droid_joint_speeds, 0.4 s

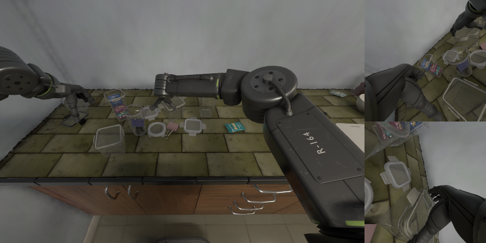R joints 102 -1 -113 66 62 -56 44, 659 60 91, 27 -34 -90, 85 53 6, 81, tips 12 -19 98, 19 99 99, 4 98 100, -10 94 99, -24 91 84. L joints 131 77 -117 119 80 -70 43, 485 328 194, 0 0 -100, -100 0 0, 81, tips 13 10 103, 18 -89 104, 3 -90 105, -11 -90 102, -24 -88 86. Torso joints 723. Base. Head 0 45. Camera 136 2 485, 71 0 -71, 0 -100 0

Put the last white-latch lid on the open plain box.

[-0.05, -0.01, 0.00, -0.05, -0.04, 0.03, 0.00, 0.00, 0.000, 0.000, 0.000, 0.000, 0.000, 0.000, 0.000, 0.000, 0.000, 0.000, 0.000, 0.000, 0.000, 0.000, 0.000, 0.00, 0.00, 0.00, 0.00, 0.00, 0.00, 0.00, 0.00, 0.000, 0.000, 0.000, 0.000, 0.000, 0.000, 0.000, 0.000, 0.000, 0.000, 0.000, 0.000, 0.000, 0.000, 0.000, 0.000, 0.000, 0.000, 0.000, 0.00, 0.00]
